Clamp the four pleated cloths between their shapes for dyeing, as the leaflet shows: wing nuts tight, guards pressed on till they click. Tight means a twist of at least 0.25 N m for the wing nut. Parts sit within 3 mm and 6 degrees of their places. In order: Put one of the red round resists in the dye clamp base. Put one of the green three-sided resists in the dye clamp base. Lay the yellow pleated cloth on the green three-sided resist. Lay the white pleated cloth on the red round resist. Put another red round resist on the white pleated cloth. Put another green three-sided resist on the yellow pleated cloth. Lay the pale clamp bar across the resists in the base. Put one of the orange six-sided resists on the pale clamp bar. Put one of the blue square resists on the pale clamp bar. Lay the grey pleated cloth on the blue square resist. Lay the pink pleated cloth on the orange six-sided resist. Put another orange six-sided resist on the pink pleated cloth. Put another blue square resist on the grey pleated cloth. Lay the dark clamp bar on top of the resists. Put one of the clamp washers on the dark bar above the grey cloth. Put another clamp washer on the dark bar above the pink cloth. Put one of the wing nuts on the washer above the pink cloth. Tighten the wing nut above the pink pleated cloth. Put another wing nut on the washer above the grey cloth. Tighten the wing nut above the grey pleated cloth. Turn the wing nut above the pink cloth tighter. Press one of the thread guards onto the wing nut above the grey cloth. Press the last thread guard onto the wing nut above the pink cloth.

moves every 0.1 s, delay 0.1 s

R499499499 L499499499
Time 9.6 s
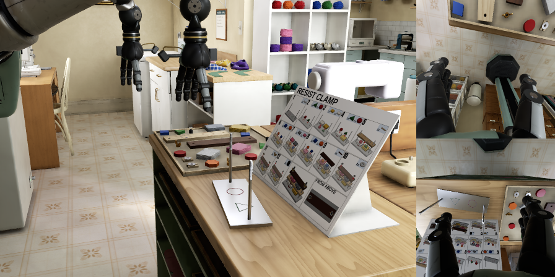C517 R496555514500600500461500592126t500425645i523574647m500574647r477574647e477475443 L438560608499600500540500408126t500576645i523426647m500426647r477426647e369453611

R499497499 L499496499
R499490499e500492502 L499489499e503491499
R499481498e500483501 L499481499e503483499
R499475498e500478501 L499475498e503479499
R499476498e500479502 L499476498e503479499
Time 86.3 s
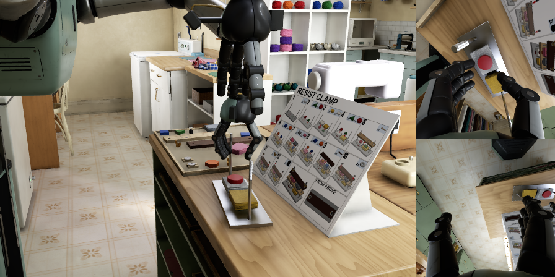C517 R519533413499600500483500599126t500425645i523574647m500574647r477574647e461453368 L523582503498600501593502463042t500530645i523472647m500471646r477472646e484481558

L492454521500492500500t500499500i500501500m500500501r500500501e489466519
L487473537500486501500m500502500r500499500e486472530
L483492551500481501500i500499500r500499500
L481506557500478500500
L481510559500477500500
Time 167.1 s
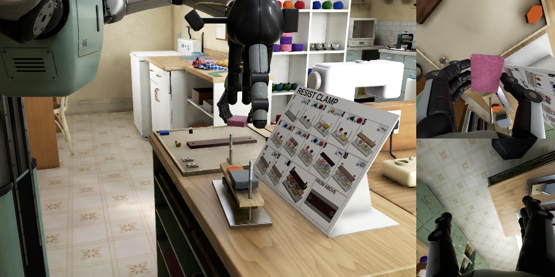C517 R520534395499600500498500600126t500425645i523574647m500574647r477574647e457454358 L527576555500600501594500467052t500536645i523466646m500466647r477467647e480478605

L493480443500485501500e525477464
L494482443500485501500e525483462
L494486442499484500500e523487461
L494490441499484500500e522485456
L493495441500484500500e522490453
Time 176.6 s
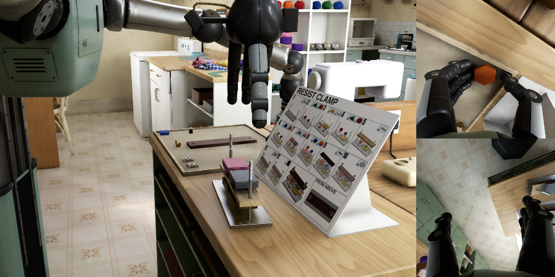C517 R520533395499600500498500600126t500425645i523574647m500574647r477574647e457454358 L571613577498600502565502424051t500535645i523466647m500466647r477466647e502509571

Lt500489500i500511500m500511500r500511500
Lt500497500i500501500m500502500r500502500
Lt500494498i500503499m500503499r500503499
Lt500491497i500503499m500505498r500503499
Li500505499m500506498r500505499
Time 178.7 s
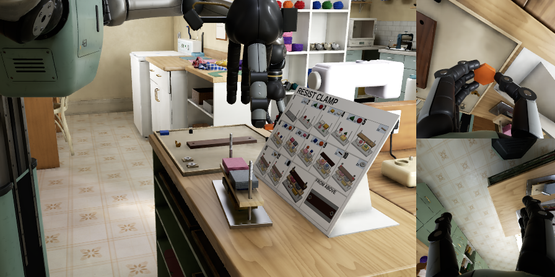C517 R520533395499600500498500600126t500425645i523574647m500574647r477574647e457454358 L551589577499600501565502424036t500525645i523480646m500472648r477480646e487490600

L497509499m500510497
L499504500t500495499m500511497
Lt500494499
L498499500t500493498i500501500r500501500
Lt500492498
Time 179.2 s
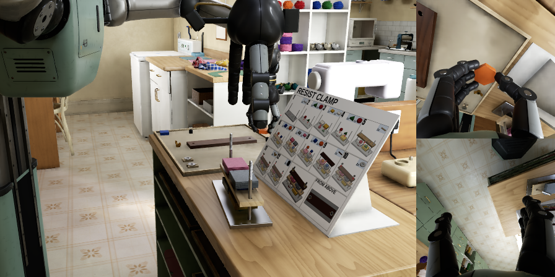C517 R520533395499600500498500600126t500425645i523574647m500574647r477574647e457454358 L550591577498600501565502424035t500526645i523480646m500473647r477480646e487492600

B501494506
Lt500493498m500509498 B504482521
B507467539
Lt500494498i500499500m500508498r500499500 B510455553
B512448561
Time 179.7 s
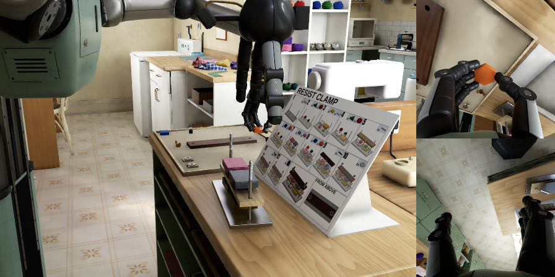C517 R529533396499600499490501599126t500425645i523574647m500574647r477574647e473454352 L544592580498600501571502430035t500525645i523481646m500472647r477481646e478492595

Lt500495499 B513449561
Lt500494499m500511498 B511454555
Lt500493499i500501500r500501500 B508465542
Lt500492498 B504480526
Lt500493498m500510498
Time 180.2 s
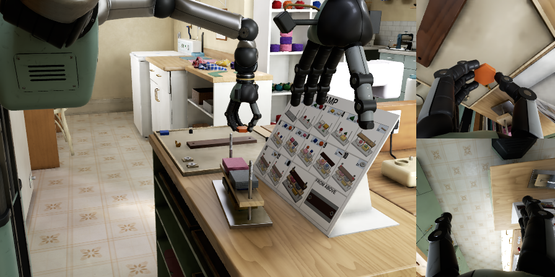C517 R552534397499600500471500596126t500425645i523574647m500574647r477574647e502453345 L532591580498600501583502445035t500525645i523480646m500472647r477480646e463492586

Lt500494498i500499500m500509498
Lt500496499m500508498r500499500
Lt500497499r500498500
Li500499500
Lt500496499m500509498r500499500
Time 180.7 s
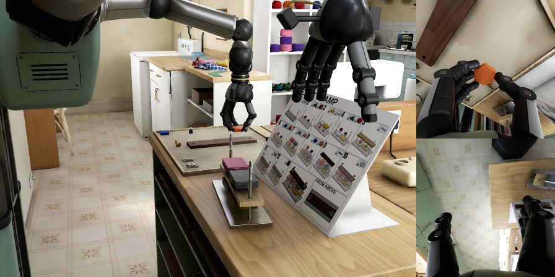C517 R552533399499600500470500595126t500425645i523574647m500574647r477574647e502454345 L530591582498600501584502446036t500526645i523480646m500472647r477480646e463492586

Lt500494499i500501500m500510498r500501500
Lt500491498m500511498r500502500
Li500502500
Lm500510498
L499496499t500494498i500500501m500509498
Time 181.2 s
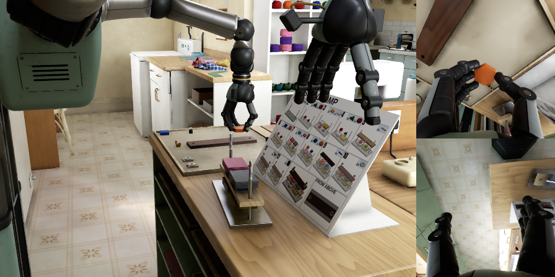C517 R552533398499600500470500595126t500425645i523574647m500574647r477574647e502454345 L530591582498600501584502445035t500525645i523481646m500472648r477481646e463492586

L499490498t500496499i500499500m500509498r500499500
L498483490500498500500t500497499i500498500m500508498r500498500e500490499
L496478475500494500500t500498499i500498500e502484497
L496475461500490500500m500507498r500498500e505480494
L495475451500487500500t500496499m500509498r500499500e508479491
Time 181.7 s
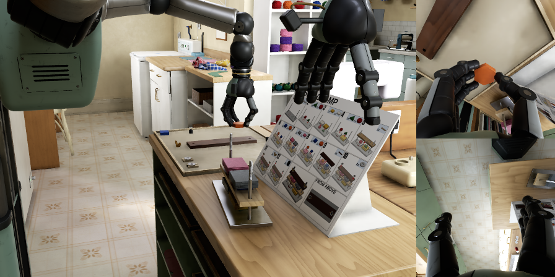C517 R552533398499600500470500595126t500425645i523574647m500574647r477574647e502454345 L530584574498600501587502451036t500526645i523479646m500473647r477479646e462485585

L494478446500486500500t500492498i500501500m500510498r500501500e511479488
L493480443500485501500t500489497i500503499m500511497r500503499e513480486
L493481444500485501500e516481483
L493482444500485500500e517482481
L493484445499485500500t500492498m500510498r500501500e517484480
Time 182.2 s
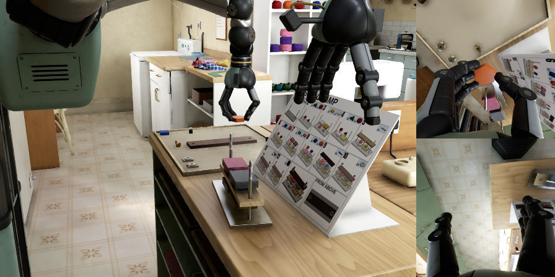C517 R552533398499600500470500595126t500425645i523574647m500574647r477574647e502454345 L527572545498600501597502476035t500525645i523481645m500472647r477481645e469474578

L493487443499485500500t500493498i500499500e520483475
L493490442500484500500m500510498r500500501e523487472
L493494441500484501500t500494499e525496471
L494503446499486501500m500510498e525506473
L494518455499488500500t500495499r500499500e524514476
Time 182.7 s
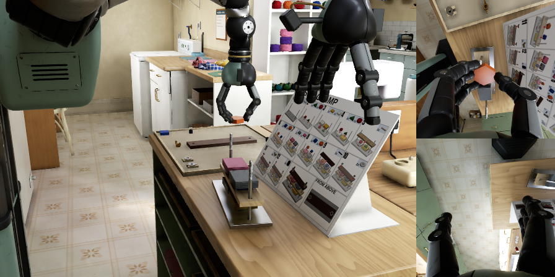C517 R552534398499600500470500595126t500425645i523574647m500574647r477574647e502454345 L523568514497600501600503504035t500525645i523481645m500472647r477481646e480469564

L495530471499491500500t500495499m500509498
L497534487t500496499i500499501
L499529498m500508498r500499500
L498521501t500497499r500499500
L498511501i500499500
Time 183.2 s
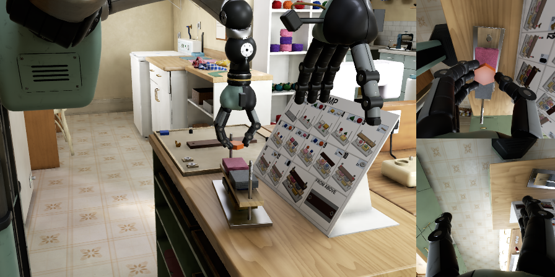C517 R552533398499600500470500595126t500425645i523574647m500574647r477574647e502454345 L522583503497600500599503514036t500525645i523480646m500472647r477480646e487479559

hold
L499500501t500494499i500500499m500510498
Lt500493498i500501500r500501500
Lt500492498i500502500m500511498
hold
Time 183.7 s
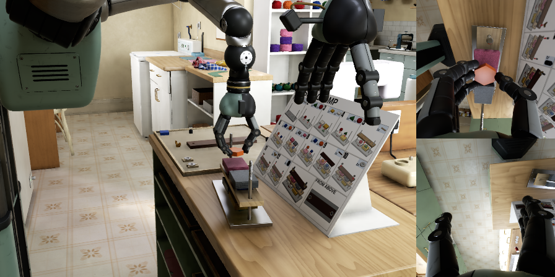C517 R552533398499600500470500595126t500425645i523574647m500574647r477574647e502454345 L522585503497600500599503514036t500526645i523480646m500473647r477480646e487480559

Lm500510498
L499499501t500493498m500509498
Lt500495499i500499500m500508498
L499499501r500499500
Lt500496499i500498500
hold
L499500501
L499504501t500495499m500509498
L499508500t500494499i500501500m500510498r500501500
